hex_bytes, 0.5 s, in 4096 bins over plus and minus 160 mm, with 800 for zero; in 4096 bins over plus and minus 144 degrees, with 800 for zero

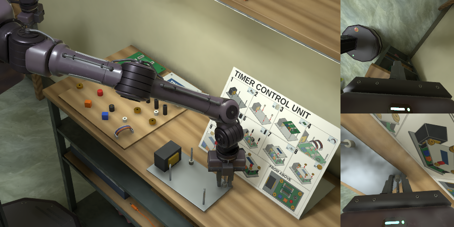R 167 1282 1119, 0 100 0, 100 0 1, 22. L -527 1170 1769, 0 100 0, 35 0 94, 0. Base. Camera 1307, 0 66 75, 100 0 0

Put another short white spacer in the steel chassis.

7FD7FE593800800800CD7800800800800800800FFB800800800
